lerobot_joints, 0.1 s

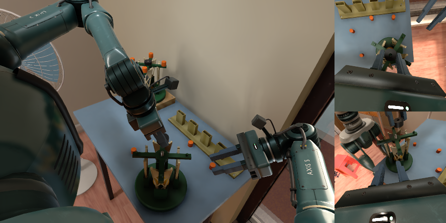R joints 65 28 -70 60 -55 105 -104, 442 -109 983, -66 56 -50, 65 76 0, 32. L joints 100 25 -102 129 -110 76 86, 362 22 1024, 35 -14 -93, -37 -93 -1, 32. Torso joints 453. Base. Camera 120 -270 1430, 51 58 -64, 77 -63 4
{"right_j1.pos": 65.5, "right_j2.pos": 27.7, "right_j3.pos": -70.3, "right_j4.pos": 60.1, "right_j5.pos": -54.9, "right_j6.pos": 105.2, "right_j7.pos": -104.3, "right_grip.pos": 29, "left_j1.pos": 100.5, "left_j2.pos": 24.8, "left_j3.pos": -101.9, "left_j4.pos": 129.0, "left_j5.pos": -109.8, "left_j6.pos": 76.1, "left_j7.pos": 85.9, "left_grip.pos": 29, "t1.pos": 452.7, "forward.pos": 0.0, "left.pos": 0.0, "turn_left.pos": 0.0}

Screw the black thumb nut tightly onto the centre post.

{"right_j1.pos": 65.5, "right_j2.pos": 27.7, "right_j3.pos": -70.3, "right_j4.pos": 60.1, "right_j5.pos": -54.9, "right_j6.pos": 105.1, "right_j7.pos": -104.3, "right_grip.pos": 29, "left_j1.pos": 98.3, "left_j2.pos": 23.5, "left_j3.pos": -103.2, "left_j4.pos": 129.1, "left_j5.pos": -112.4, "left_j6.pos": 74.4, "left_j7.pos": 84.2, "left_grip.pos": 21, "t1.pos": 452.8, "forward.pos": 0.0, "left.pos": -0.1, "turn_left.pos": 0.0}
